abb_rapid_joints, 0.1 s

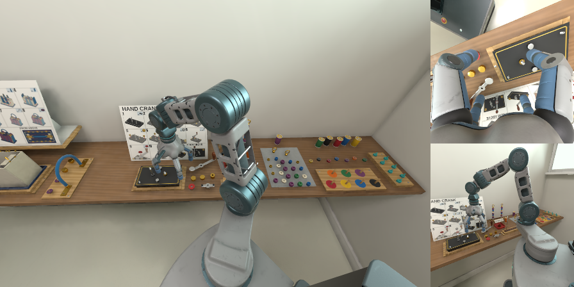R joints 60 -69 12 115 0 53 25, 480 -93 125, 1 0 -100, 96 -28 1, 130, tips 0 -75 158, 75 0 158, 0 75 158, -75 0 158. Torso joints 568. Base. Head -43 45. Camera -1 107 742, 52 -48 -71, -68 -73 0
MoveAbsJ [60.3,-69.0,11.8,115.0,0.1,52.7,24.8], vmax, fine, tool0;
g_MoveTo 130.3;
Set_thumb [0.0,-74.5,158.1];
Set_index [75.3,0.0,157.8];
Set_middle [0.0,74.8,157.8];
Set_ring [-74.9,0.0,157.8];
Set_torso [567.6];
Set_base [0.0,0.0,0.0];
Set_head [-43.1,45.0];

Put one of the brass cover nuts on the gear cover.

MoveAbsJ [65.9,-70.5,10.1,120.8,-0.2,49.3,8.7], vmax, fine, tool0;
g_MoveTo 111.6;
Set_thumb [0.0,-64.7,158.1];
Set_index [64.4,0.0,157.8];
Set_middle [0.0,63.9,157.8];
Set_ring [-64.0,0.0,157.8];
